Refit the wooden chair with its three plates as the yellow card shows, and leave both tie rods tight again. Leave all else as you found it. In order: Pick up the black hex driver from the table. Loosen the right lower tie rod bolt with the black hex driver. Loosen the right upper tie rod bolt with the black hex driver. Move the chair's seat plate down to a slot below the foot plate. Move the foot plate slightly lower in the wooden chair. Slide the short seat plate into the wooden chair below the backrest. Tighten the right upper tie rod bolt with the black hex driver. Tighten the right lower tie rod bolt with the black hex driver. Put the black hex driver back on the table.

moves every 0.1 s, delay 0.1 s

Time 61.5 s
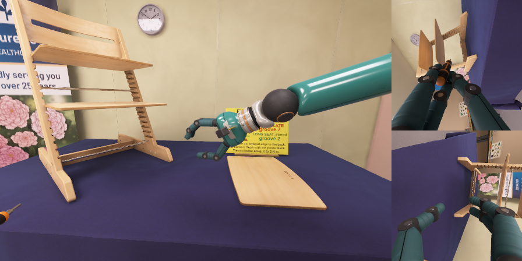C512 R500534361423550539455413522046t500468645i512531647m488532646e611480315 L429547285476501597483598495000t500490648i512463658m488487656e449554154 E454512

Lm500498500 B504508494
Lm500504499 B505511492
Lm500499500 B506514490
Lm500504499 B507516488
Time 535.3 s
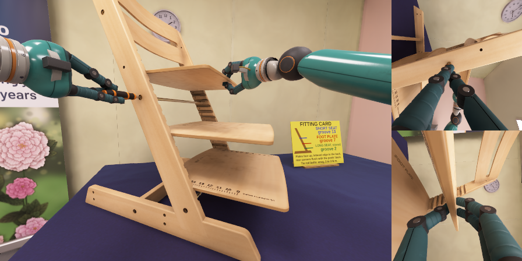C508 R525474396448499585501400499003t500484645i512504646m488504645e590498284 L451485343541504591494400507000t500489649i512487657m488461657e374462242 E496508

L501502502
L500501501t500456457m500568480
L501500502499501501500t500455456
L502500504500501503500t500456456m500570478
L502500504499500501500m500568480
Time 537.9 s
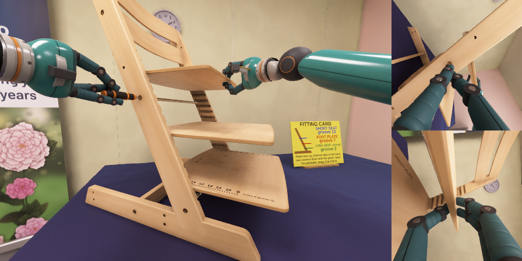C508 R525474396448499585501400499003t500484645i512504646m488504645e590498284 L453485343539505592529405493000t500490648i512487657m488463657e377456244 E496508

L504504502506500515500t500464467i500499500m500567479
L504504503507500516500m500568478
L503504503507500516500m500567479
L503503503507500516500
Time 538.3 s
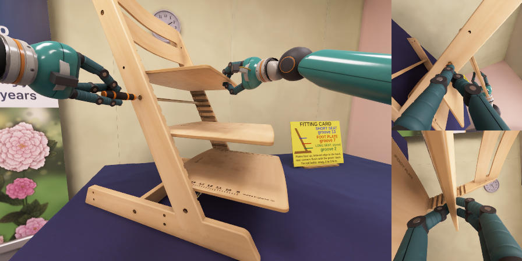C508 R525474396448499585501400499003t500484645i512504646m488504645e590498284 L455486342538505592548414484000t500491648i512488656m488464658e378455245 E496508

L502503503505500512500i500501500m500567478
Li500498500m500566479
hold
Li500496500m500567478
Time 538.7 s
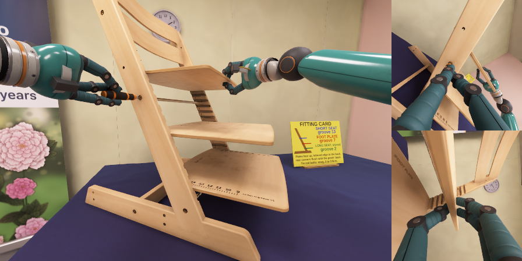C508 R525474396448499585501400499003t500484645i512504646m488504645e590498284 L455486342538504592559422480000t500491648i512488656m488464658e379453246 E496508

Li500495501m500566479
L501503504502500505500t500463468
L502504503505499511500i500492501m500567478
L502505503507499515500m500566479e507494507
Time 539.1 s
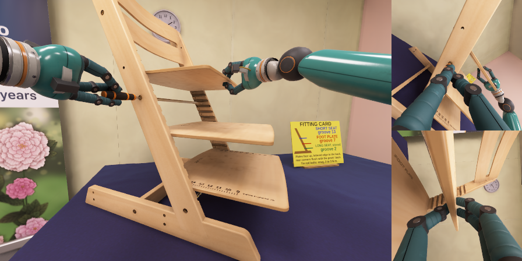C508 R525474396448499585501400499003t500484645i512504646m488504645e590498284 L456487342538504593562425478000t500491648i512488656m488464658e379453247 E496508

L502505503507500516500i500490501
L501505504507500516500i500490501m500567478
L500505504507500516500i500489501m500566479
L500505504505500513500i500488501
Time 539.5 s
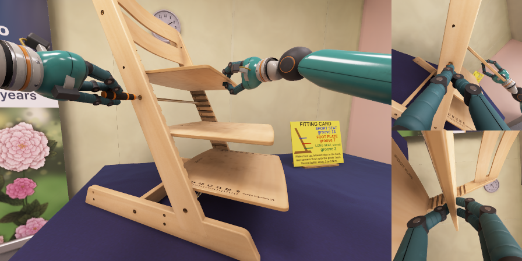C508 R525474396448499585501400499003t500484645i512504646m488504645e590498284 L456488341537503593577443471000t500491648i512487657m488464658e381451248 E496508

Li500487501m500567478
Li500486501m500566479
Li500485501
Li500484501m500567478
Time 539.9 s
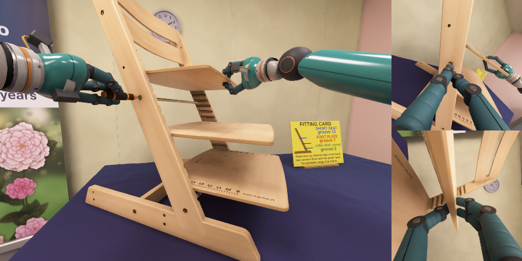C508 R525474396448499585501400499003t500484645i512504646m488504645e590498284 L457488341537503593581450470000t500491648i512486657m488464658e382450249 E496508

L499504505503500506500i500483501m500566479
L500505504505500512500i500481501
L500506504507499516500i500480501m500567478
L499506504508499517500m500566479
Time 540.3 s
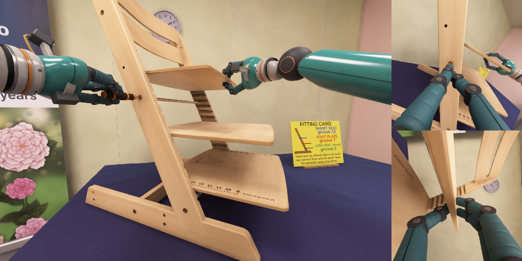C508 R525474396448499585501400499003t500484645i512504646m488504645e590498284 L457488341537502593585460467000t500491648i512486657m488464658e382450249 E496508

L498506505507500517500
L498506505507500517500m500567478e506495505
L498505505506499514500i500480501m500566479
hold
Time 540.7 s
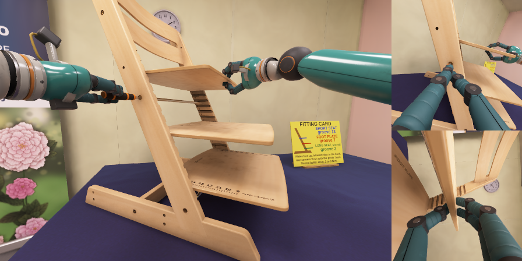C508 R525474396448498585502400499003t500484645i512504646m488504645e590498284 L457490341536501593592483465000t500491648i512485657m488464658e384449251 E496508

Lt500464469m500567478
Lm500566479
hold
L497504505502500505500m500567478
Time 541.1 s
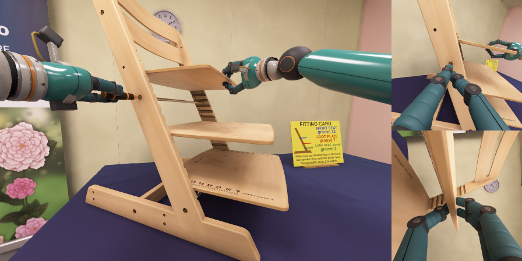C508 R525474396448499585502400499003t500484645i512504646m488504645e590498284 L457490341536500593593487465000t500491648i512485657m488464658e385448252 E496508

L498505505505500511500m500566479
L498506505506500515500
L497506505507500517500t500465469i500481500m500567478
L496506506507499517500i500480500m500566479
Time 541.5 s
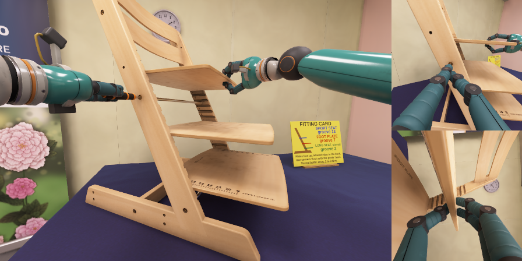C508 R525474396448498585501400499003t500484645i512504646m488504645e590498284 L458491341536499593593503464000t500491648i512483657m488464658e386448253 E496508

L496506506507499518500e507495505
L496505506505499514500m500567478e506495504
Lt500465470m500565479e503497502
hold
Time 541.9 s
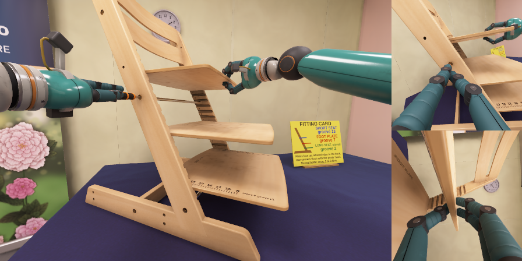C508 R524474396448498585502400499003t500484645i512504646m488504645e590498284 L457492341536498593591523465001t500491648i512482657m488465658e388446254 E496508

Lm500566478
L496502506501499503500i500482500m500565479
L496503506502499507500
L496504506505499513500m500566478
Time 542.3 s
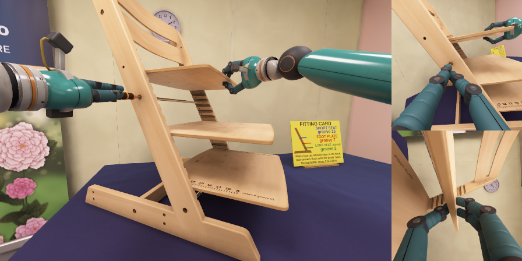C508 R524474396448498585502400499003t500484645i512504646m488504645e590498284 L457492341537497593591524465001t500491648i512482657m488465658e388446254 E496508

L496505506507499517500m500565479e500503502
L495505506507499518500t500464471e499504501
L494504507507499518500i500483500m500567478e499503500
L494504507508499519500m500565479e498504500
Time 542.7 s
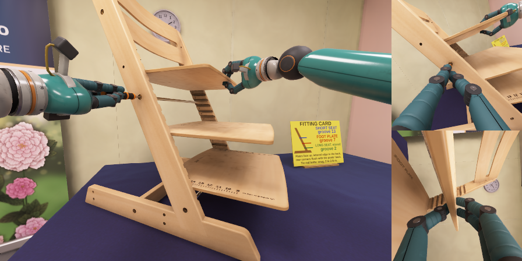C508 R525474396448499585501400499003t500484645i512504646m488504645e590498284 L457493341537497593584545468001t500491648i512481657m488465658e388447255 E496508

R500501501 L494503507506499515500i500484500e498504500
Lt500463471m500566478
L495499507502498504500t500462471i500486500m500565479
Lt500465475i500487500
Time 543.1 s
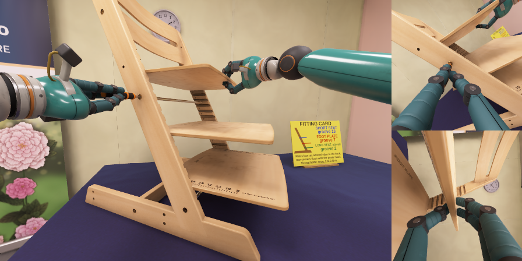C508 R525474396448498585502400499003t500484645i512504646m488504645e590498284 L457494341538497592576558471002t500492649i512480658m488465658e387449254 E496508

Lt500464474i500487499m500566478
L495500506503499506500t500464475i500488499
L495501506506499512500i500488499m500564479
L495502507508499516500t500464476i500488499m500565478e499504501
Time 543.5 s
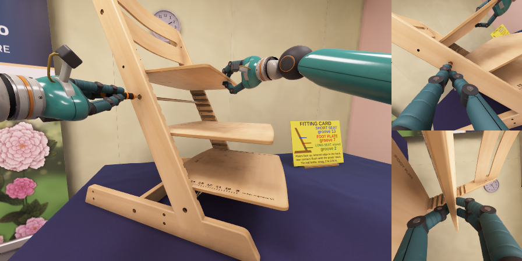C508 R524474396448498585502400499003t500484645i512504646m488504645e590498284 L456495341538496592573562472002t500492650i512479658m488466658e387449254 E496508

L494502507508498517500t500465476i500489499m500564479e498505500
Rt500531482i500477487 L494501507509498518500i500489499m500565478
L493501507509499518500t500465477i500490498m500563479
L494500507507499514500m500564478e499502500
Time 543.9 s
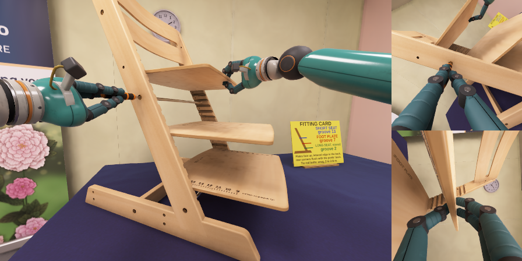C508 R525474396448498585502400499003t500484645i512504646m488504645e590498284 L456496341539496592558579479003t500492650i512478658m488466658e386450254 E496508

L495499507505499508500t500464476m500563479
L495498506503499505500i500491498m500565478
Lt500464476i500494498m500564479
Li500496499m500566478
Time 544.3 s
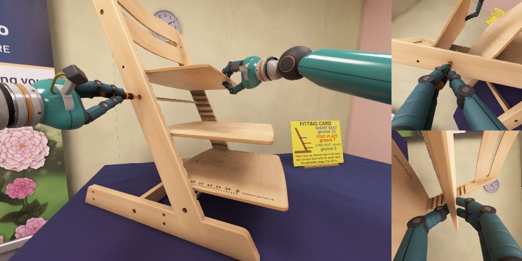C508 R524474396448498585502400499003t500484645i512504646m488504645e590498284 L455496342539495592552584483002t500490649i512477656m488465658e386451255 E496508

L495498506503499507500t500464475i500498499m500565479
L494499506506499513500i500501499m500567478
L493499507508499517500t500464474i500502499m500566479e498501498
L492498507509499519500t500463474i500504499m500567478e497502497
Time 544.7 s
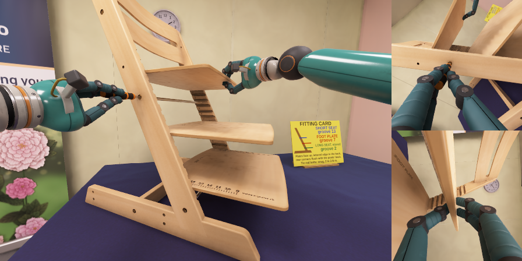C508 R524474396448498585502400499003t500484645i512504646m488504645e590498284 L455497342540495592543589486002t500489648i512475656m488464658e386451255 E496508

L492498507509499519500t500462472i500506499m500566479e497500497
L492497507509499519500t500462473i500508499m500567478e496501496
L492497507507498516500t500461471i500509499m500566479e496501496
Li500511499m500567478
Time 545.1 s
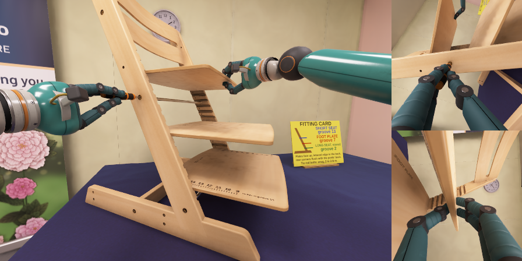C508 R525474396448498585502400499003t500484645i512504646m488504645e590498284 L454498342541494591523597496002t500489648i512475657m488464658e385453254 E496508

Lt500459469i500514498m500566479
Li500515498m500567478
Lt500458468i500516498m500565479
L495497506504499508500i500518498m500567478
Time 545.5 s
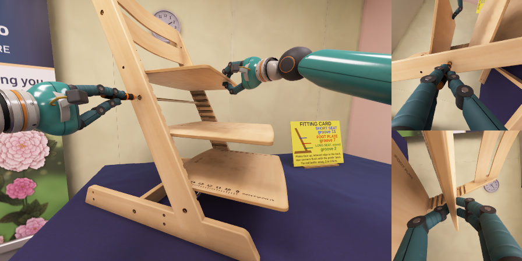C508 R524474396448498585502400499003t500484645i512504646m488504645e590498284 L453498342541494591521598497002t500489648i512475657m488464658e384454253 E496508

L494498507507499514500t500457466i500519497m500566479
L494499507509498519500i500521497m500567478
L493498508510498520500t500456465i500522496m500565479e499500499
L492497508510499520500t500456464i500524496m500567478e497501498
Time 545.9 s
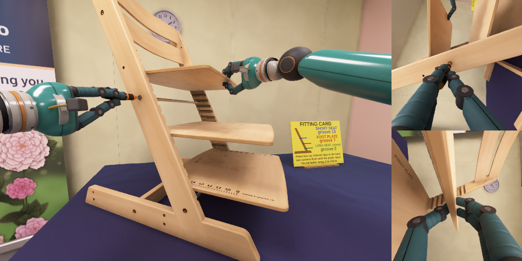C508 R525474396448498585502400499003t500484645i512504646m488504645e590498284 L453498343542494590505600504003t500489648i512475658m488464658e385453253 E496508

L492497508510499520500t500455463i500527495m500565479
L493497508507498516500i500529494m500568478
L494496507504498508500t500455462i500531493m500566480
Li500533492m500568478
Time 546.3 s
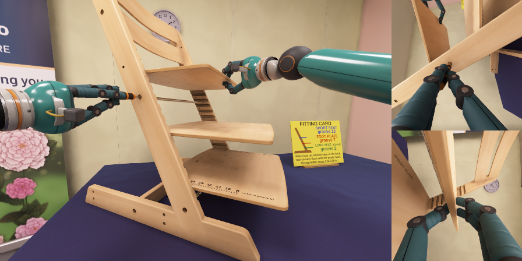C508 R524474396448498585502400499003t500484644i512504646m488504645e590498284 L451498343544495590484598513004t500489648i512474658m488463658e384453253 E496508

Lt500454460i500535492m500566480
Li500536491m500568478
L495497507504497506500t500453459i500537490m500566480
L494498507507497512500i500539489m500568478
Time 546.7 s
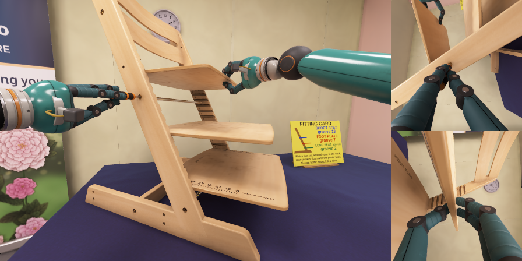C508 R524474396448498585502400499003t500484644i512504646m488504645e590498284 L451498343544495589483598514003t500490649i512476658m488463658e384452252 E496508

L493497507508498515500t500452457i500538489m500566480e498502498
L493496507509498517500i500535486m500568478e497503497
L493496508510498517500t500452456m500566480
L494495507510499517500i500531487
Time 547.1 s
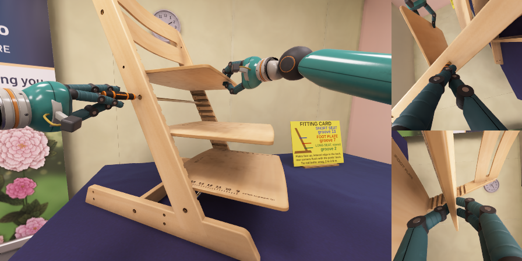C508 R525474396448498585501400499003t500484644i512504646m488504645e590498284 L450498344544496590463590522000t500489648i512493655m488463658e383453251 E496508

L496495506507499512500t500453454m500568478e499499499
Lt500454455i500529488m500566480
L499497504501500501500t500454454m500567478
Li500528489m500565480
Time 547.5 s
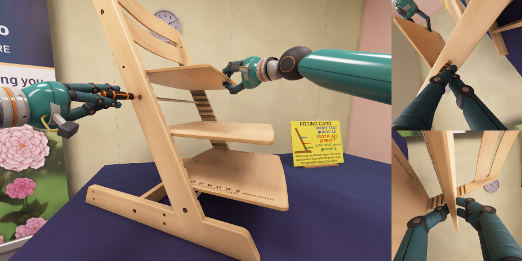C508 R525474396448498585502400499003t500484644i512504646m488504645e590498284 L448497345544496589451582528000t500488648i512493655m488464658e383452251 E496508

Lt500454453
L499497505502499504500m500567478
L497496505505499510500t500454452i500509498m500565480
L496495506507500514500t500454451i500502500m500567478e497501497
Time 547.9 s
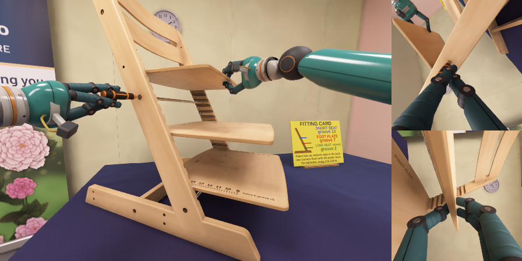C508 R525474396448498585501400499003t500484644i512504646m488504645e590498284 L448497345545496589447579530000t500488648i512493655m488464658e383452251 E496508

L496494506508500516500i500502500m500565480e496502496
L496493505508500516500t500455451i500506499m500567478
L497493505508500516500m500565480
L499494504506500512500i500505498m500567478
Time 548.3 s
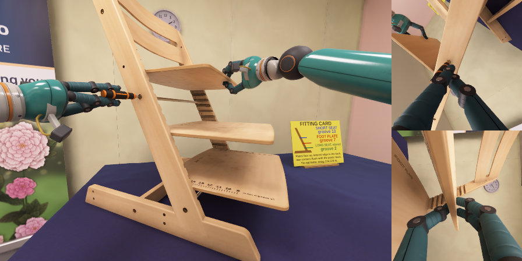C508 R525474396448499585501400499003t500484644i512504646m488504645e591498284 L446495346545497589431562537000t500481644i512487657m488480657e381452249 E496508

L503496501503500506500t500474474i500505499m500518493
Lt500483484i500505499m500499500
L504497499t500486487m500494500
Lt500483486m500495500
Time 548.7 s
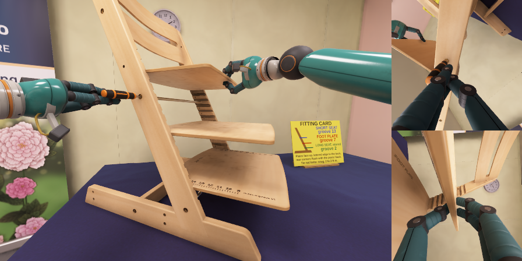C508 R525474395448499585501400499003t500484644i512504646m488504645e591498284 L445495347545497589426555539000t500480643i512484657m488495654e382451249 E496508

Lt500483486i500505499m500495499
Li500505498m500492500
Lt500483488i500505498m500494500
Rt500525487i500481490m500481490 Lt500482486i500506497m500488501
Rt500510496i500492497m500492497 L501499499t500482487m500489502
Rt500499500i500501500m500501500 L500500500t500484489i500503497
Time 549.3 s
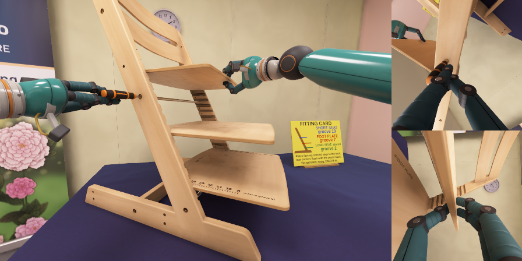C508 R525474395448499585501400499003t500484644i512504646m488504645e591498284 L445495347545497589426555539000t500480643i512485657m488495651e382451249 E496508

Rt500498500i500502500m500502500 L500500501t500484488i500499498m500496501
Rt500498500i500503500m500503500 L499501501t500486489i500500498m500497500
Rt500497500i500504500m500504500 Lt500488491m500497500
Rt500488500i500519500m500519500 Lm500496499
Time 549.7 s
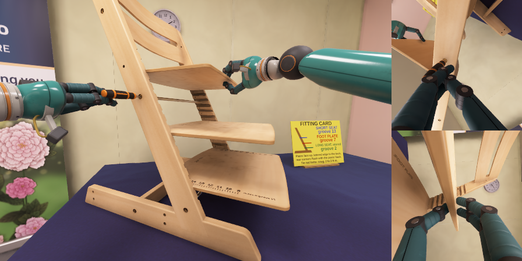C508 R525474396448499585501400499009t500481645i512507646m488507646e591498284 L444496347546497589426555540000t500476641i512487654m488492651e381452249 E496508

Rt500487500 Lt500489493
Rt500492500 Lt500490493i500500499
Rt500500501m500507500 Lt500490494
Rm500503501 Lt500492494
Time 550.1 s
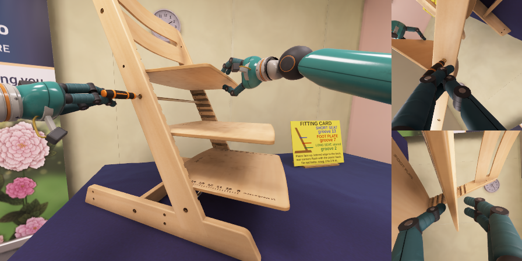C508 R525474396448499585501400499037t500470645i512523646m488523646e591498284 L444496347546497589426555540000t500476642i512487653m488492649e381452249 E496508

R501499499 Lt500493495i500500499
hold
Lm500496501
Lt500492494
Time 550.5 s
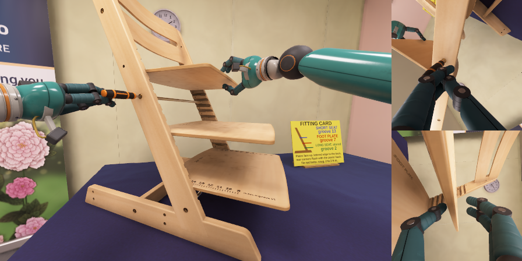C508 R525474395448499585501400499036t500472646i512526646m488526647e591498284 L444496348546497589426555540000t500475641i512488652m488491649e381452249 E496508

R501500499
hold
R502500498 L502498498t500492494
R503500495 L501498496i500499499
R506500491 L500498493
R509500485 L497498488e491503489
R514502480 L495498485e488505485
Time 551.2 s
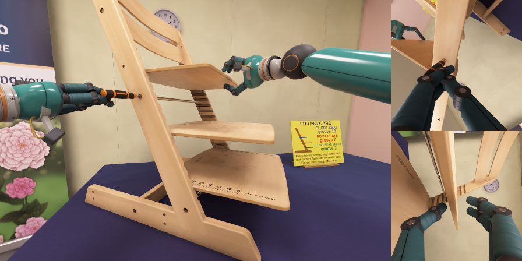C508 R526474393448499585501400499036t500472646i512526646m488526647e592499282 L443496346546497589426555540000t500475641i512488651m488491649e381452248 E496508

R520506476 L494499484
R526513475 L494500486t500493495i500500501
R532520476 L495500489t500492495
R537524476 L496500491t500493495i500500502
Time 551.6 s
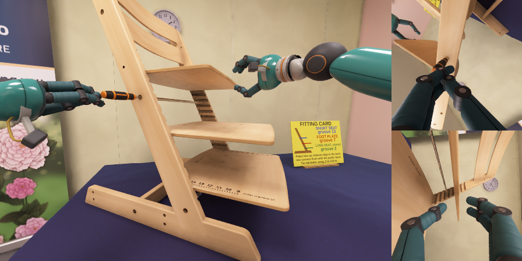C508 R535477384448499586502400499036t500472646i512526646m488526647e602505275 L441496340546497589426555540000t500474641i512487651m488491649e376453242 E496508

R540527476 L497499493i500500501
R541530477 L497500494t500495496m500496501
R541531478 L497500494t500494495
R537532480 L497500494t500493495
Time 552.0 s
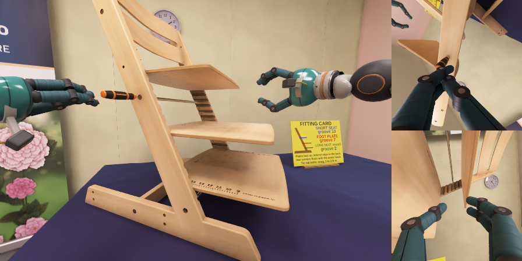C508 R552489374448499586502400499036t500472646i512526646m488526647e618508260 L439496337546497589426555540000t500475641i512487652m488491649e374453239 E496508

R531535483 L498500495t500492494
R522537489 L498500497
R512539496 Li500500499
R502535504
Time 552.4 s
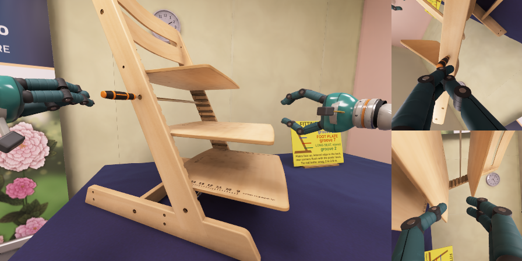C508 R566505366448498585502400499036t500472646i512526646m488526647e629502249 L438496334546497589426555540000t500475641i512487652m488491649e373453237 E496508

R494528512 L500500500
R489518519
R486509524 Lt500493495
R486502525 Lt500492494i500500501
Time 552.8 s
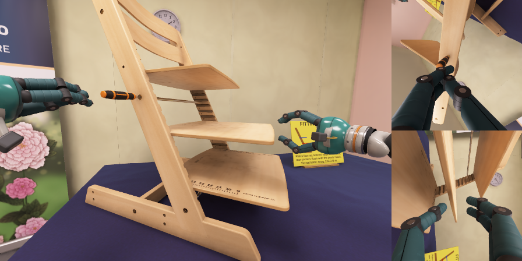C508 R564517371448498585502400499036t500472646i512526646m488526647e625505253 L438496334546497589426555540000t500474640i512487651m488491649e373453236 E496508

R488499521 Lt500493495
R491500515 Lt500492494i500500502
R495500509 Lt500493495
R498499504 Lt500492494
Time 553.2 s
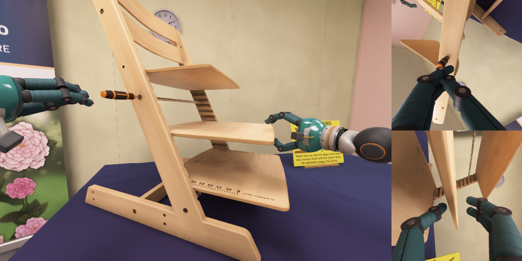C508 R559518380448498585502400499036t500472646i512526646m488526647e618504262 L438496334546497589426555540000t500474641i512486652m488491649e373453236 E496508

R499500501 Li500501500
Li500501499
hold
hold
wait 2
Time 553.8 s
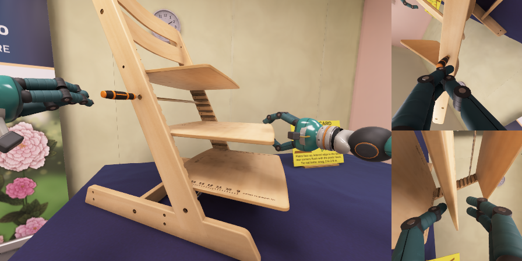C508 R558518381448499585502400499036t500472646i512526646m488526647e618504263 L438496334546497589426555540000t500474641i512487652m488491649e373453236 E496508

hold
R499500501
Li500500499
R500500500
hold
Rt500504500i500497501m500496500
Rt500506500i500496501m500495500 Li500500501
Ri500495500m500495500
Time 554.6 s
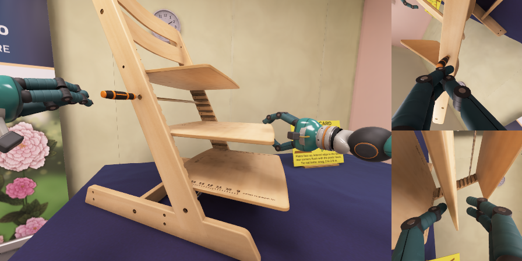C508 R558518381448499585502400499036t500473646i512525646m488526647e617504263 L438496334546497589426555540000t500474640i512487651m488490649e373453236 E496508

Rt500506500i500494500m500495500 Li500500502
Rt500506500i500494500m500495500
Rt500506500i500494500m500495500
Rt500506500i500494500m500495500 Li500501500
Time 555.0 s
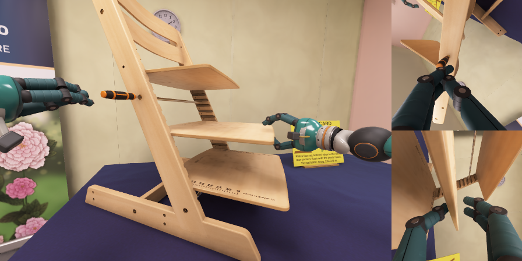C508 R558518381448499585502400499022t500480646i512519647m488520647e617504263 L438496334546497589426555540000t500474640i512486652m488491649e373453236 E496508

Rt500500499i500494500m500495500
Ri500494500m500495500 Li500501499
Ri500494500m500494500
Ri500494500m500494500
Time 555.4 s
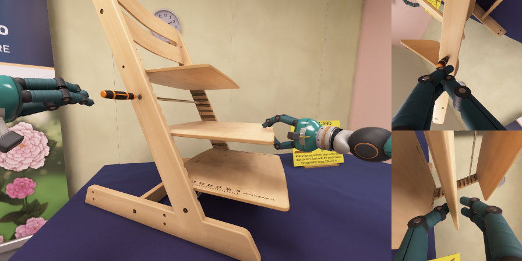C508 R558518381448499585502400500015t500482646i512513647m488514647e617504263 L438496334546497589426555540000t500474641i512486652m488491649e373453236 E496508

Ri500494500m500494500
Rt500501500i500494500m500494500
Rt500502500i500497499m500498499
Rt500513495i500491495m500492495
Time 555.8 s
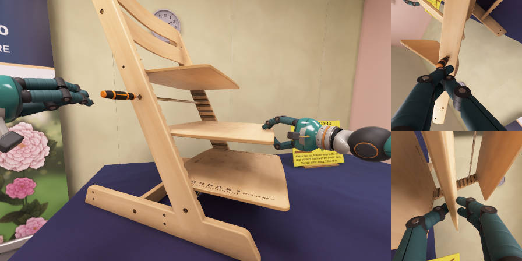C508 R558518381448499585502400499009t500481645i512506647m488508647e617504263 L438496334546497589426555540000t500474640i512486652m488491649e373453236 E496508

Rt500525488i500482489m500483490
Rt500533481i500476485m500477486 Li500500499
Rt500531482m500479488
Ri500476486m500478488
hold
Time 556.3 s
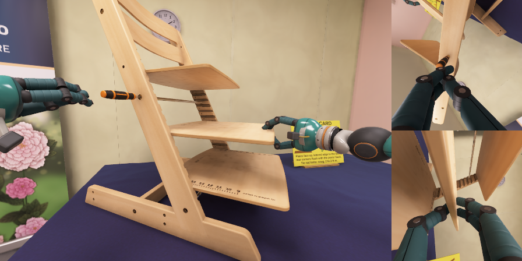C508 R558518381448499585502400499004t500484644i512505646m488505645e617504263 L438496334546497589426555540000t500474640i512486652m488490649e373453236 E496508

Li500500501
hold
Li500500502
R499499500
hold
R498499500 Li500501500
R497500501
Li500501499
R497499501
